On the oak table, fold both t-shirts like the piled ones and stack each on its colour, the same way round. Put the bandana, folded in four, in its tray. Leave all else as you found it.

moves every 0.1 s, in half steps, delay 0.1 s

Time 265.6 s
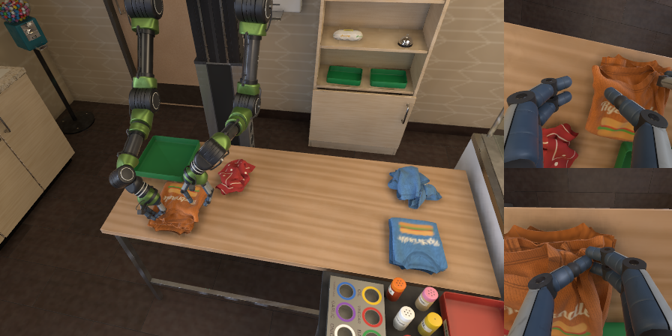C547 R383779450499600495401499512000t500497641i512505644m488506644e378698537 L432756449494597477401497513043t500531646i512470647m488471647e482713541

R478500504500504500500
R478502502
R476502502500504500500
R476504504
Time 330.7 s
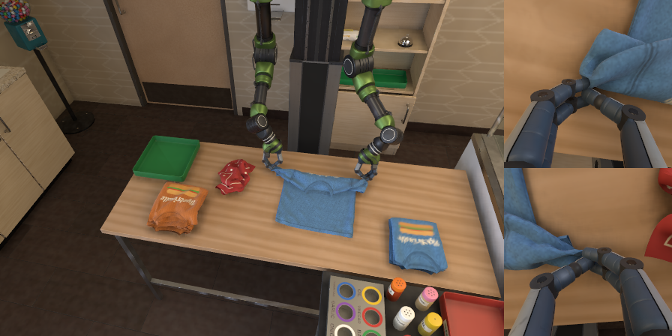C547 R506791523497599485404501526000t500499640i512501643m488507646e505694610 L609791499497599485400498509000t500500640i512494645m488498643e603696578

Rt500512494i500491496m500484492 L506500501504500500500t500488494i500515492m500509496
R492500505504500500500t500497502i500503501m500496498 L506498501504500500500t500503502i500502498m500497501
R494498503t500487505i500512503m500505500 L506498501t500514505i500493501m500489503
R494498503t500486505i500511503m500506500 L506498499t500515505i500492501m500490503
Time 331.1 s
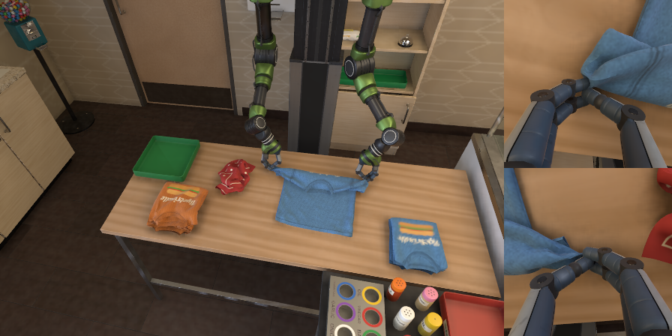C547 R505792523498599487404501526000t500499640i512503644m488508646e505695608 L610792499497599487400498509000t500501641i512494645m488497644e604696576

R494498503502500500500t500483505i500511503m500510501 L506498499502500500500t500517504i500489501m500489502
Rt500492502i500506501m500506501 Lt500507502i500494501m500494501
R496496500502500500500t500495500i500505500m500505500 L504498500t500504500i500495500m500495500
R498494500502500500500i500504500 L504496500502500498500m500496500
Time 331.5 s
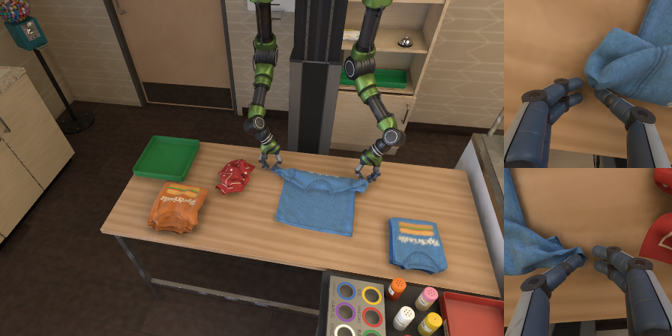C547 R504792523498599489403501526017t500482646i512515647m488516647e505695608 L611791498497599489400498509016t500518646i512484646m488485646e604696575

R498486498502502500500m500502500 L502486498504498500500i500498500
R500474496504506498500 L498472496504496500500t500501500
R501458492504510498500 L495456492504492500500
R503446488504514498500 L493446489504488500500
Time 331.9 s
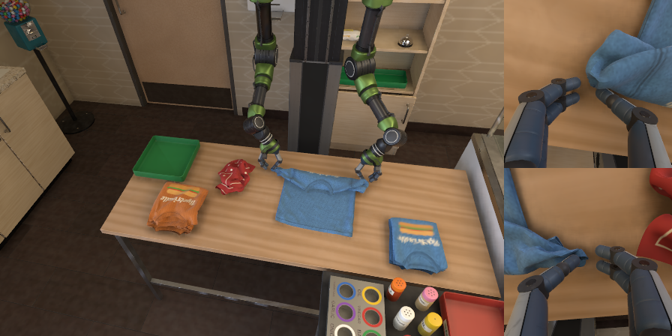C547 R504789523498600490404501528021t500480645i512518647m488518646e505695608 L611789498498600490400499508020t500519645i512482646m488482646e604696575

R503446484504518498500 L491446487504486500500
R504454482504520498500 L489454485504484500500
R506470481504522498500 L489470485504484502500
R510484479504520498500 L486484483504484502500
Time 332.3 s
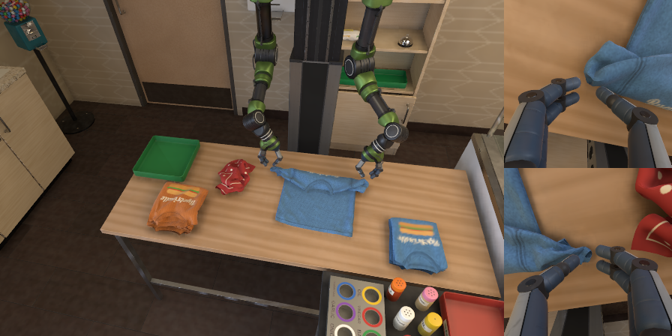C547 R504781520499600493407501537021t500480645i512518647m488518647e505695609 L610781496499600492400499500021t500519645i512482646m488481646e604696577

R512494477504520498500 L482494483504484502500
R516498475504520498500 L478498484504482500500
R522498472502522498500 L475500484502482500500
R525498470502522498500 L470498483502482500500
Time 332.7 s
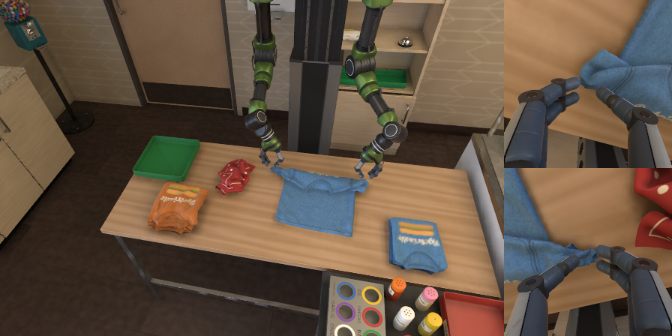C547 R506780517499600495411502546021t500480645i512518647m488518647e504695608 L607780493499600495400499492021t500519645i512482646m488481646e605696576

R531498467502522498500 L464498483502482502500
R535498467502524498500 L460498481502480502500
R541498462502524498500 L456500482502480502500
R545498460502524498500 L454498480502478500500
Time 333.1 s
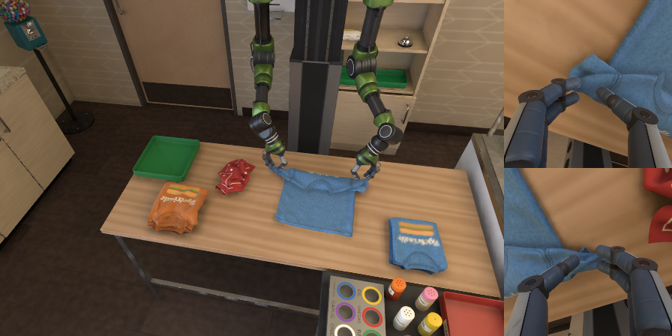C547 R510780512499600496418502557021t500480645i512518647m488518647e502696605 L602780490500600496402499482021t500519645i512482646m488481646e606696576

R548498458502524498500 L450498480502478500500
R550500457502524498500 L446498481502478500500
R554498455502526498500 L442498479502476502500
R560498453502526498500 L438498479502476502500
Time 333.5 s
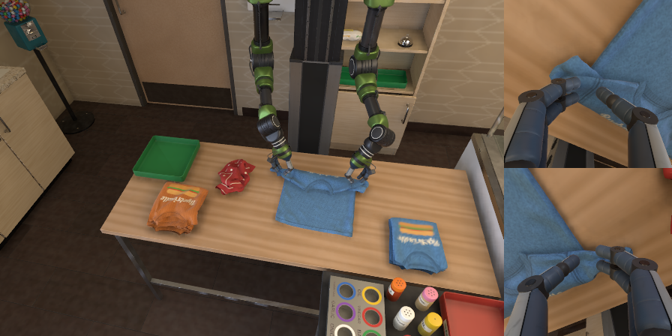C547 R518780505500600498426501567021t500480645i512518647m488518647e501696599 L595780487500600498405500470021t500519645i512482646m488481646e608696575

R564496450502528498500 L436500480502474502500
R566498448502528500500 L434500480502474500500
R569498446500528500500 L430500478500474500500
R567498446500528500500 L430498478500474500500
